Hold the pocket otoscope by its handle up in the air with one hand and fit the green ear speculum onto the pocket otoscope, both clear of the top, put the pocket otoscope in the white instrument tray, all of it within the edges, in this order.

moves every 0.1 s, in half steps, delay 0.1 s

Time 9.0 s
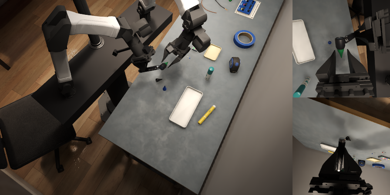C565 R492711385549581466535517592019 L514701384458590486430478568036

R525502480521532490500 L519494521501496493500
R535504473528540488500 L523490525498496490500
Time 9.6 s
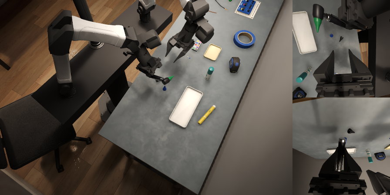C565 R501712377544585471567491573019 L521699391466593483426485565045

R570500434537556488500 L533480558498496487500
R574502430537556488500 L533478560498496487500
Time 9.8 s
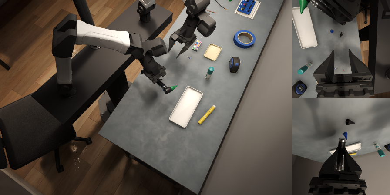C565 R507713371542587473579481559019 L524697396470594482424488564045

R578504428535556490500 L532478559498498487500
R583508430534556491500 L530478558498498487500
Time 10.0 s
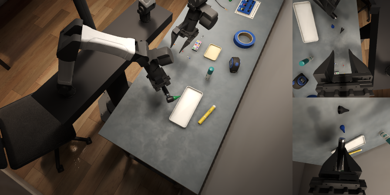C565 R514713364540588476587472541019 L527695401474595481423492563045

R586510438534556494500 L527480555498496484500
R587514451532558495500 L526482551498496484500
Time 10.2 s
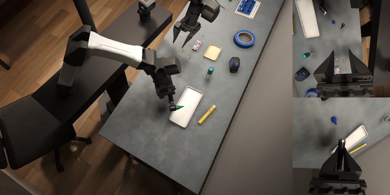C565 R522714358538590479592466521019 L530693406479596480422496562045

R590520471531560497500 L526486545498498484500
R588530488528560497500 L524490538497500483500
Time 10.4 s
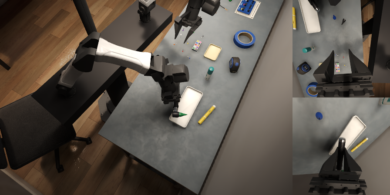C565 R531715354536591481593464500019 L533691411484596479421500561045

R575540509524554498500 L524492532497500483500
R557548522520546500500 L524490529497500486500
